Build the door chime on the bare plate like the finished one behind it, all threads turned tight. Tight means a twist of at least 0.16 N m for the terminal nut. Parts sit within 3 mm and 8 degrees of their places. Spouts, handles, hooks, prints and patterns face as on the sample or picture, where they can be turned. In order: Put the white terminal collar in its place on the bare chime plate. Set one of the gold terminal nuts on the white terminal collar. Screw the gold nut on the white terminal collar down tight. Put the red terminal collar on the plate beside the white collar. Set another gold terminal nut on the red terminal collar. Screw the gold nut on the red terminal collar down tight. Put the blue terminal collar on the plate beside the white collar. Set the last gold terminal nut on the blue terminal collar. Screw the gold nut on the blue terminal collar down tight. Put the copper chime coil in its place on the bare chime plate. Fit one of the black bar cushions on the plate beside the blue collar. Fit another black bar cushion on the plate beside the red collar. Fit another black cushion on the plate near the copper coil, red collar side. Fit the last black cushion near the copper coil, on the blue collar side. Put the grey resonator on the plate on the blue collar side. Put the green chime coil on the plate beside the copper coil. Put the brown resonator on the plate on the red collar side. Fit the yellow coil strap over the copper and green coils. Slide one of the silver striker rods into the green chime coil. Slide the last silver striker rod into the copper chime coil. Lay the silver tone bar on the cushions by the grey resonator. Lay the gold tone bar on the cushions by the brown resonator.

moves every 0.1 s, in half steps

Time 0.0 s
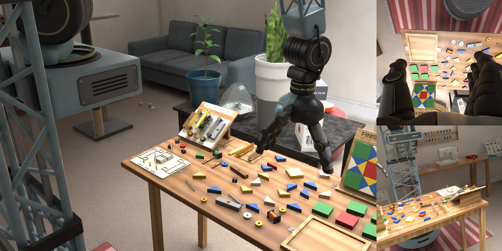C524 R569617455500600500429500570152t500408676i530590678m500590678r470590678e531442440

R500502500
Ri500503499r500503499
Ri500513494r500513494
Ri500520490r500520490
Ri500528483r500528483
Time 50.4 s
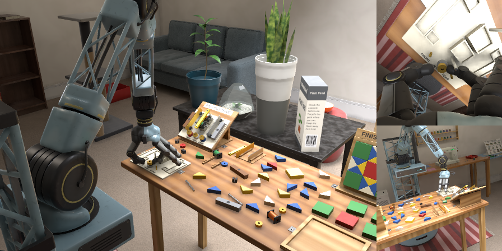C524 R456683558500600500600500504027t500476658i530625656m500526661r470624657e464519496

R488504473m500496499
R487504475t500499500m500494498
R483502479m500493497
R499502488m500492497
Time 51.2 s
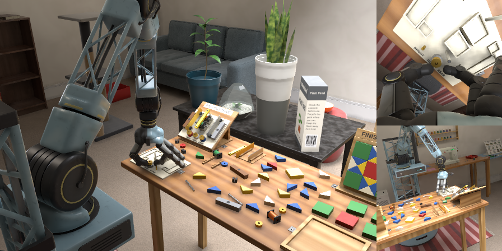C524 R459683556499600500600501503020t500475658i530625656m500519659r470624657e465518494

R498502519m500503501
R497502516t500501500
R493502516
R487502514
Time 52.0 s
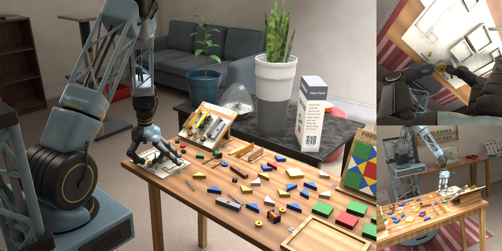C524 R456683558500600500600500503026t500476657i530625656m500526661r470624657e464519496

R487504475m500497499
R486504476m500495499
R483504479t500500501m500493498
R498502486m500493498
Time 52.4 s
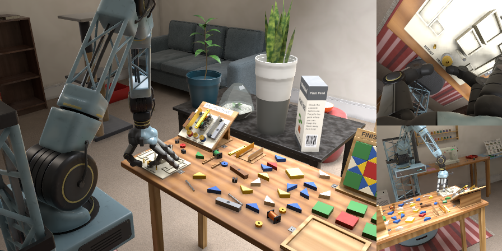C524 R453683554499600500600500503023t500476658i530625656m500523661r470624657e462517494

R531502498m500494498
R548502510500502500500m500499499
R531504518m500502500
R507502518m500503501
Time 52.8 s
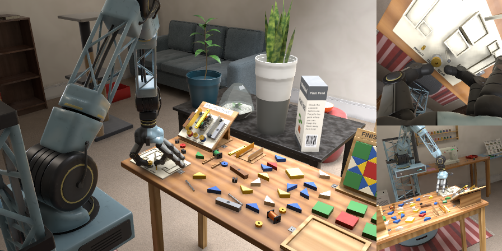C524 R460683555499600500600501503021t500476658i530625656m500520659r470624657e466518494

R498502519
R496502518t500500499
R493504516t500501499
R489504515t500502499
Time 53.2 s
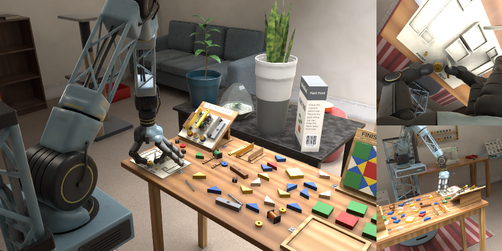C524 R459683559500600500600500503024t500475658i530625656m500522660r470624657e465519495

R485502509t500502499
R483502499
R483502484
R484502476t500500501
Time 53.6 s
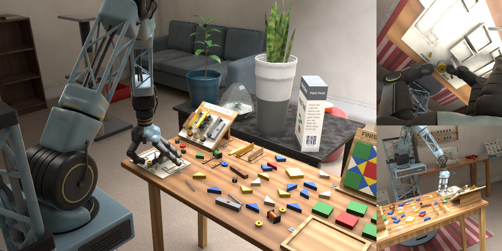C524 R456683558500600500600500502027t500476657i530625656m500526661r470624657e463519496

R488502473m500496499
R486504476m500494498
R482504481m500493498e493482482
R493502486m500494498e502486481
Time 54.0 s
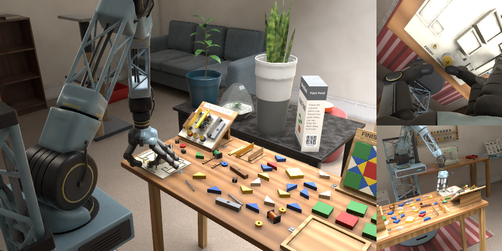C524 R453683554500600500600500502024t500476658i530625656m500523660r470624657e462517495

R521502496t500500499m500495498
R535502511
R523504528500502500500m500501500
R504502530m500503501
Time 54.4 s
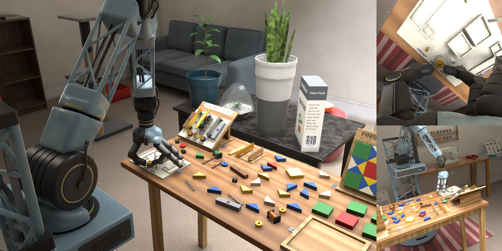C524 R458683557500600500600500502020t500476658i530625656m500520659r470624657e465518494

hold
hold
R500502500
hold
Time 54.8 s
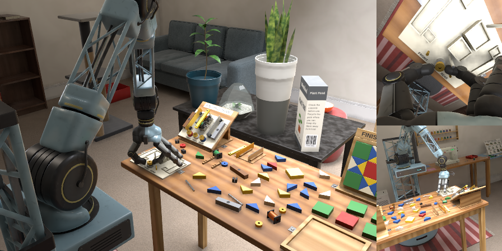C524 R457683558500600500600500502023t500476657i530625656m500522660r470624657e464519495

hold
hold
R501504498499492487500t500498500m500502500e476486496
R501506498501484474500e454484501
R497504501501486478500
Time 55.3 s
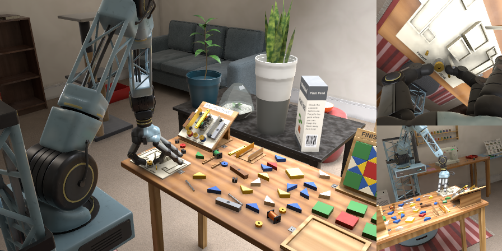C524 R458683558505600500600495505024t500475657i530625656m500523660r470624657e461518497

Rt500502500m500498500
Rt500506500m500495500
R498504499501500498500
Rm500495500
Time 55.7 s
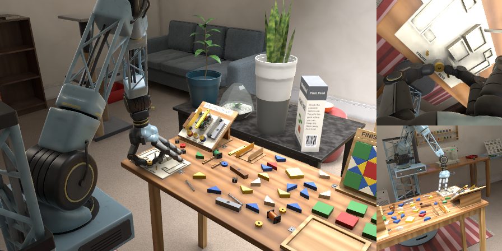C524 R458683558512599501599488509019t500478657i530625656m500520660r470624657e458518498

R500502500t500501499i500499501m500495498
Rt500507496i500494505m500483491r500496504
Rt500514491i500493506m500474483r500493506
Rt500516490i500492506m500473482r500493506
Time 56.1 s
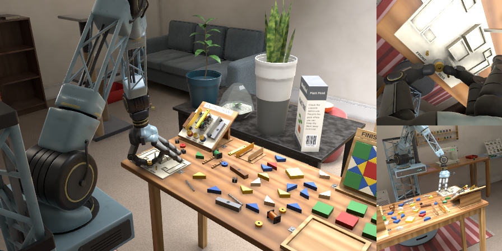C524 R458683558512599501599488509016t500479657i530622659m500518659r470622659e457518498

Rt500518490i500492506m500472482r500492506
Rt500517491i500492506r500492506
Ri500492505r500492506
Ri500492505r500492505
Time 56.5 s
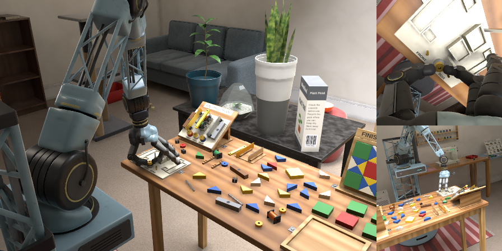C524 R458683558513599501599487509014t500481657i530611667m500518659r470612667e457518498

Ri500492505r500493504
Ri500492505r500495503
R500504500499506502500i500492505r500494503
R498504499499516502500i500492504r500494503
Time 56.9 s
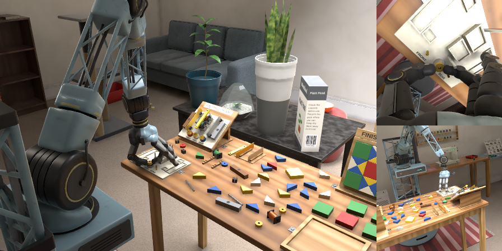C524 R458683558513599501599487508014t500481657i530601673m500518659r470604672e457518498

R498504499499524502500
R498504499500526500500r500495502
R500504500500528500500i500498501r500495502
R500504500500528500500
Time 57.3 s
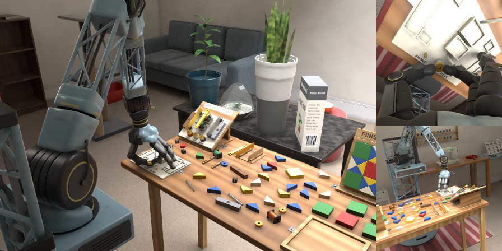C524 R458683558513599499599487491014t500481657i530596676m500518659r470597675e455518499

R500504500499528502500
R501504498499526502500
R501504498499526502500e502492490
R501504498500528500500
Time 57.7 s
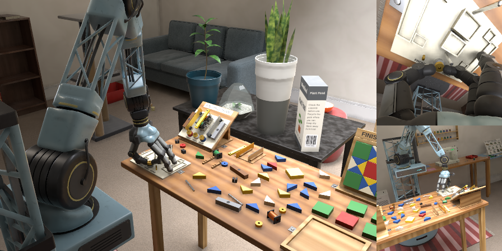C524 R458683558512599497596488473014t500481657i530595676m500518659r470595676e453518500

R501504498500522500500
R501502498500512500500
hold
hold
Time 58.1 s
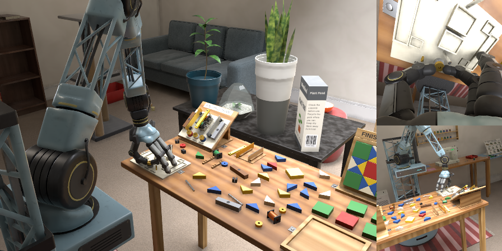C524 R458683558512599495592487463014t500481657i530595676m500518659r470595676e452518500

Rt500513493m500478487
Rt500504498m500492496
Rt500499500m500499500
R502502501m500501500
hold
R500502500t500500499m500501500
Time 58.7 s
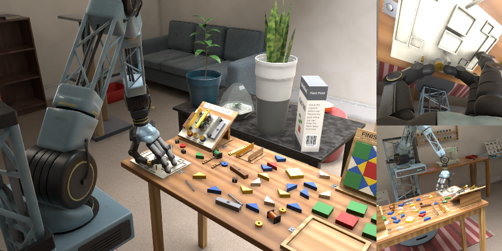C524 R458683558512599495592487464018t500478657i530595676m500519659r470595676e452518500

Rt500498499m500503500
R500502500499498502500t500496500m500504500
R500504500500482500500t500496500
R502504501500466500500t500498500i500505497r500505497
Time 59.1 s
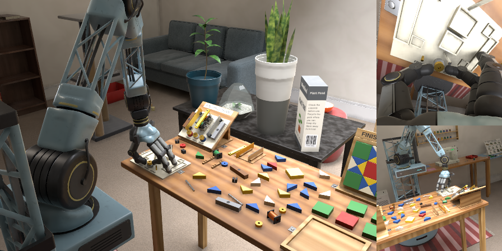C524 R458683558512599496594488467024t500475657i530595676m500523660r470595676e453518500

R500502500500454500500i500517491r500516491
R500502500500454500500t500499501i500517491r500520488e523488477
R500504500502456501500i500516490r500519488
R500504500502460501500i500512491r500514490
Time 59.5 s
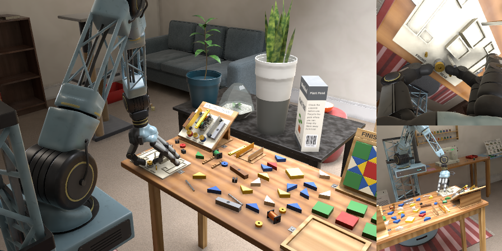C524 R458683558512599500599488501026t500474657i530614666m500523660r470617663e457518498

R500504500500474500500i500510492r500509493
Rt500502500i500509493m500499500r500506495
Rt500505500m500496500
hold
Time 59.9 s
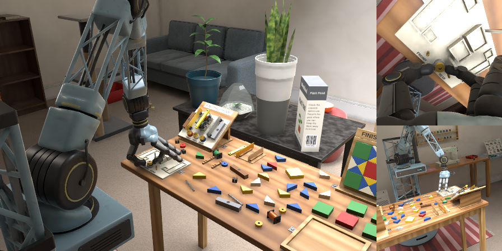C524 R458683558512599501599488509022t500476658i530624658m500522660r470625657e458518498

Rt500504500m500501500
R500502500t500503500
Rt500503500
Rt500503500
Rt500501499i500501499m500495499r500499501
Rt500507495i500498502m500484493r500495504
Rt500509494i500493506m500483491r500493506
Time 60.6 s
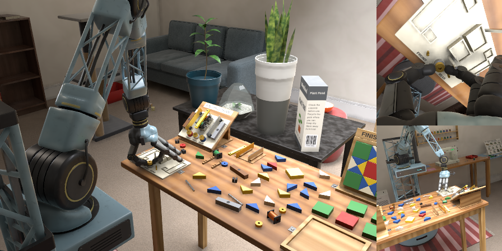C524 R458683558512599501599488509017t500480657i530623659m500521659r470623658e458518498

Ri500490508m500485492r500493506
Rt500510495i500490508m500485493r500492506
Ri500492506m500484493r500492506
Rt500511495m500483492r500492506
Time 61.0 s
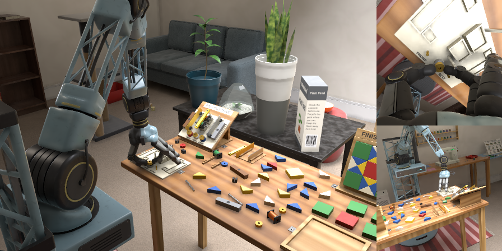C524 R458683558512599501599488509015t500481657i530612668m500519659r470614666e458518498

Ri500497502m500482491r500492505
Rt500512494i500498501r500492505
R500502500500506500500m500481490r500493504
R500502500500516500500t500513493i500498501m500480490r500493504
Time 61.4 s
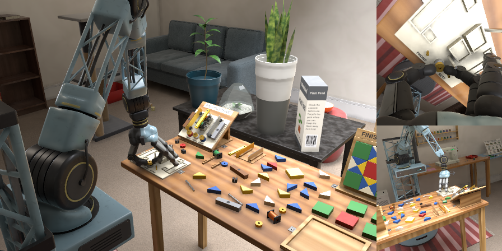C524 R458683558512599501599488509014t500482657i530608670m500519659r470605671e457518498

R500502500500524500500i500496502
R500502500500526500500i500495503m500479489r500496502
R500504500499526502500t500515491i500495503m500476487r500497501
R499504502499526502500t500517490i500495502m500474485
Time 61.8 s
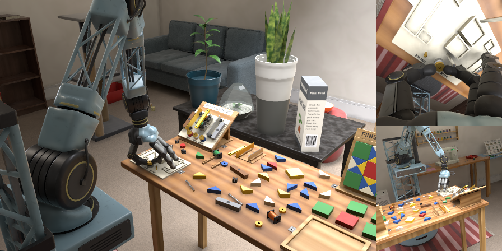C524 R458683558513599499599487491014t500482657i530603673m500519659r470599675e455518499

R500504500499528502500t500518489i500497501m500473484r500497501
R500504500500528500500i500497501r500497501
R500504500500528500500i500496502
R500504500500528500500
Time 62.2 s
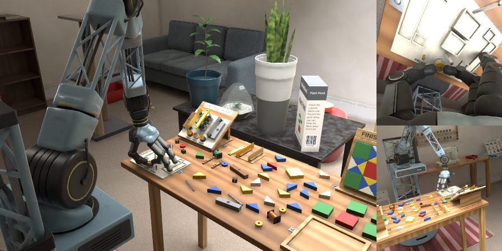C524 R457683558512599497595487473014t500482657i530599675m500519659r470595676e453518500

R502504501501522503500i500496502
hold
hold
Rt500513492m500479488
R503502499t500505498i500501500m500492497
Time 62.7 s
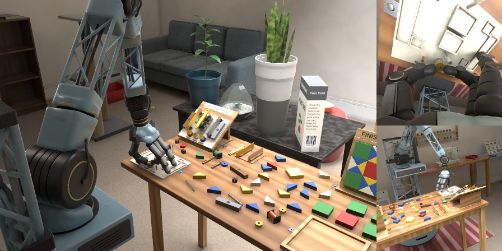C524 R457683558512599496592488464014t500482657i530595676m500519659r470595676e452518500

Rt500499500m500499500
Rm500501500
Rt500500499
Rt500500499m500502500
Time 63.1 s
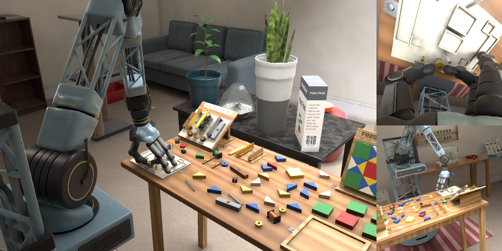C524 R457683558511599496592488464016t500480658i530596676m500520659r470595676e453518500

Rt500498499m500504500
R502502501500498500500t500496499m500505500
R502502501500482500500m500503500
R500504500500466500500m500499500e515490480
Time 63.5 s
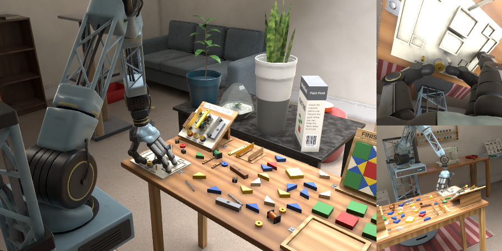C524 R458683558511599497595488471024t500476657i530596676m500524659r470595676e453518500

R500504500500456500500t500498500i500509495m500499500r500510495
R500504500500454500500t500498501i500515491m500499501r500519489
R500502500500454500500i500516490m500501501r500520488
R500502500500460500500i500516489r500518488
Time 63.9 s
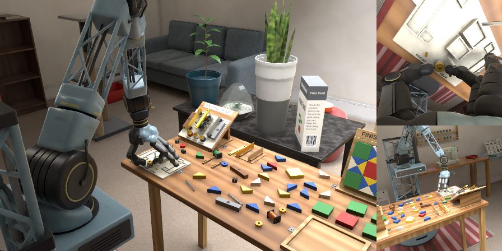C524 R458683558512599500599488498025t500475657i530609669m500523660r470611667e456518498

R500502500500474500500i500514489r500511492
Rt500502500i500511491m500499500r500508493
Rt500505500m500495500
hold
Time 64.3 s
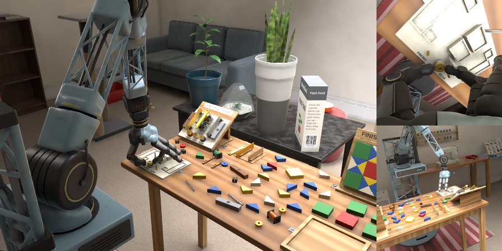C524 R458683558512599501599488510023t500476657i530623658m500522660r470623658e457518498

Rm500495500
Rt500503500m500501500
Rt500501499m500495497r500500501
Rt500508495i500495504m500483491r500497503
R500504500t500514491i500493506m500473484r500493506
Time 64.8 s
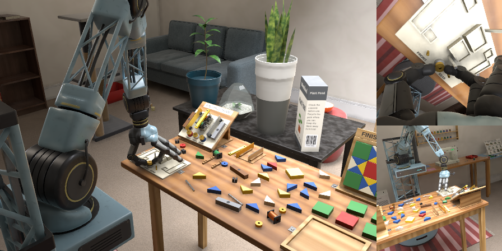C524 R458683558512599501599488509016t500480657i530623658m500519659r470624657e457518498

Rt500516490i500492506m500472482r500493506
Rt500516491i500492506m500472483r500492506
Rt500516491i500492506r500492506
Ri500492505r500492506
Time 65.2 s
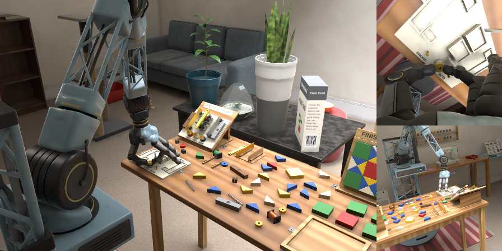C524 R458683558512599501599488509014t500481656i530614665m500518659r470616664e457518498

Ri500492505r500492505
Ri500492505r500492505
R498502499500506500500i500492505r500492505
R498502499500516500500i500492504r500492505
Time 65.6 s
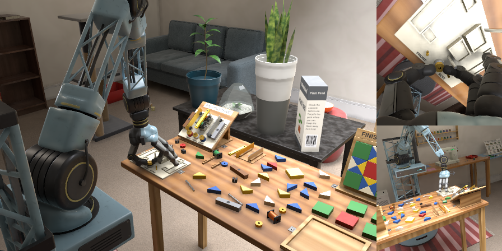C524 R458683558512599501599488508014t500481656i530603672m500518659r470605672e457518498

R498504499500522500500i500492504r500493503
R498504499500526500500e498492490
R498504499500528500500
R498504499499528502500i500498501r500497501
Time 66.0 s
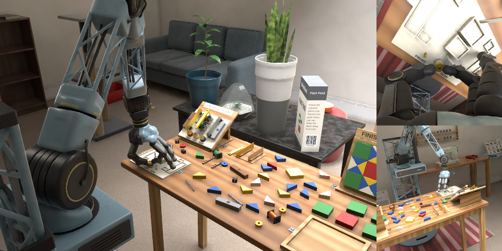C524 R458683558513599499599487494013t500481657i530596675m500518659r470598675e456518499

R498504499499528502500
R498504499500528500500
R498504499500528500500
R498504499502528501500
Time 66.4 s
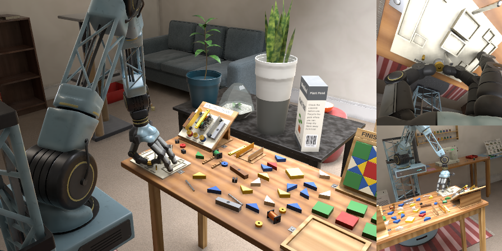C524 R458683558512599496595487473013t500481657i530595676m500518659r470595676e454518500

R498504499501522503500
hold
R498504499500506500500
hold
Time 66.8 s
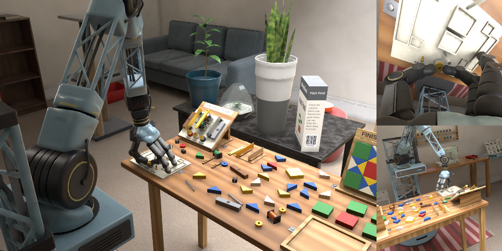C524 R458683558511599496593488464013t500481657i530595676m500518659r470595676e453518500

hold
Rt500513493m500478489
R498502499t500504498m500492497
Rt500499500m500499500
Rm500501500
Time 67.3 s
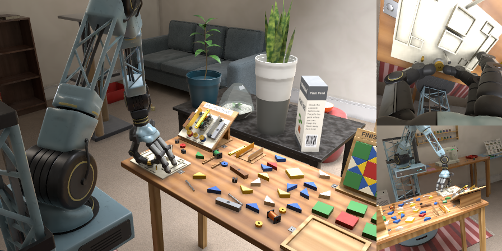C524 R458683558512599496592487463015t500480658i530595676m500518659r470595676e452518500

R500504500t500499499
hold
Rt500497500m500502500
R500504500500496500500t500494500i500510495m500505500r500510495
R500504500500482500500i500517491m500506501r500516491
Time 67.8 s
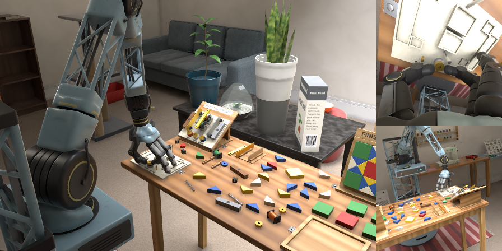C524 R457683558511599496592488463019t500478657i530595676m500520659r470595676e453518500

R502504501500466500500t500497501i500517490r500517490
R502502501500456500500i500516489m500501501r500515490
R500502500500452500500i500513490r500511492
R500504500500454500500i500510492m500499500r500509494e523488477
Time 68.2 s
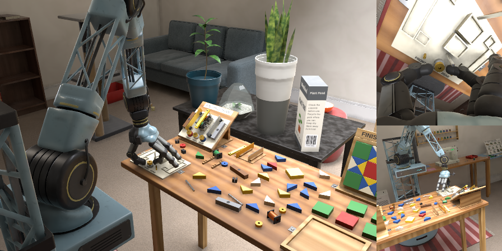C524 R458683558512599499599488491028t500474658i530618662m500525660r470617663e455518499

R500504500500460500500i500506495r500506495
R502504501500476500500r500504496
R500502500t500502500m500498500
Rt500505500i500501499m500495500r500504496
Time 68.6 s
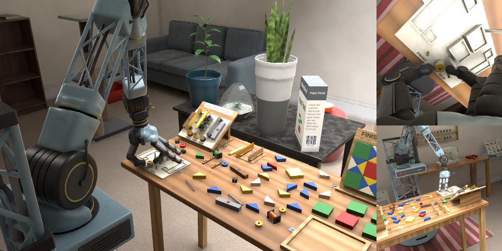C524 R458683558512599501599488510027t500474658i530624658m500524660r470619662e458518498

hold
Rt500504500m500495500
Rt500503500m500501500
Rt500500499m500495498r500505496
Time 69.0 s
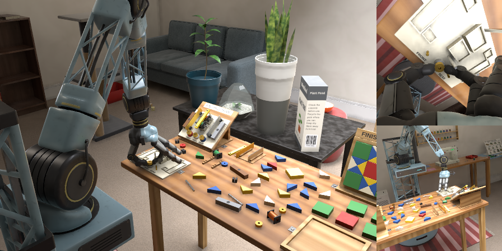C524 R458683558512599501599488509019t500478658i530625657m500521660r470620661e458518498

Rt500506495i500494505m500485492r500502498
Rt500512492i500493506m500476486r500498502
Rt500515491i500492506m500473483r500493505
Rt500516491i500492506m500474483r500493506
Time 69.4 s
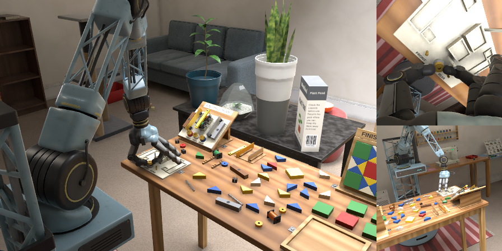C524 R458683558512599501599488509015t500480656i530617663m500518659r470615665e458518498

Rt500517491i500492506m500472483r500493505
Ri500492505r500492505
Ri500492505r500492505
Ri500492505r500493504
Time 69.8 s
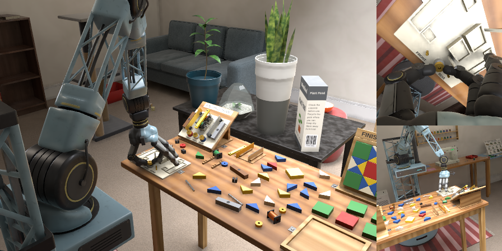C524 R458683558513599501599487509014t500480657i530607670m500518659r470606671e457518498

R497502501499506502500i500492505r500493504
R497502501499516502500i500492505
R497502501500524500500i500492504m500471482r500495502
R497502501500526500500
